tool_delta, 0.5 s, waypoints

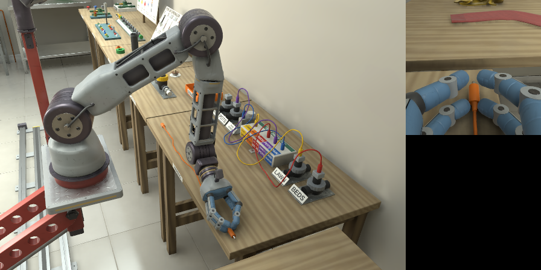R 92 724 730, 35 41 -85, -93 0 -38, 8, tips 18 -12 147, 18 12 147, -18 12 147, -18 -12 147. Base. Camera 1602, 1 51 86, 100 -2 0

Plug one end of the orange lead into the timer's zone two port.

R503500507500500500492t500519492i500474489m500474488r500526488 B500500500
